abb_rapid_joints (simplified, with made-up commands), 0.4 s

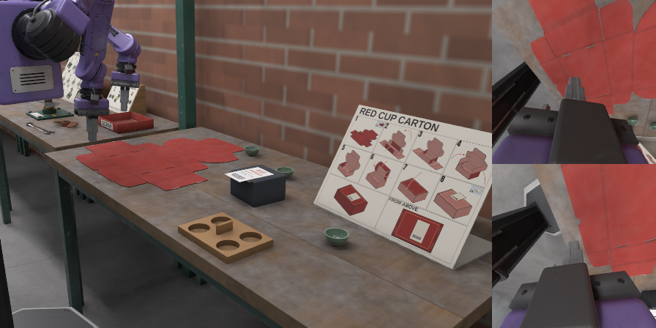R joints 139 -11 38 131 -43 -22 15, 271 -49 119, -7 0 -100, 96 -26 -7, 0. L joints 119 12 44 94 -27 -67 120, 463 49 173, -17 -5 -98, 75 -65 -10, 0. Torso joints 807. Base. Camera -517 -1360 509, 72 62 -31, 65 -76 2
T_ROB_R: MoveAbsJ [139.2,-11.5,37.7,131.5,-43.4,-21.5,15.0], v10, fine, tool0;
T_ROB_R: g_MoveTo 0.0;
T_ROB_L: MoveAbsJ [118.7,12.2,44.2,93.7,-27.3,-67.3,120.1], v10, fine, tool0;
T_ROB_L: g_MoveTo 0.0;
Set_torso [807.2];
Set_base [0.0,0.0,0.0];

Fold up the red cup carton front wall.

T_ROB_R: MoveAbsJ [139.5,-11.7,37.9,131.6,-43.4,-21.4,15.3], v100, fine, tool0;
T_ROB_R: g_MoveTo 0.4;
T_ROB_L: MoveAbsJ [119.0,12.4,44.1,94.3,-27.5,-66.9,120.2], v200, fine, tool0;
T_ROB_L: g_MoveTo 0.2;
Set_base [18.9,-1.2,-7.6];
